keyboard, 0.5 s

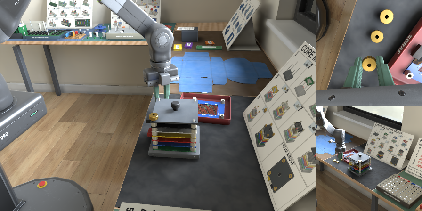R -5 439 794, 0 100 0, 94 0 35, 23. Base. Camera 1241, -2 50 86, 100 4 0

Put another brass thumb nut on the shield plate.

> a1 r78 s23 q61 x23
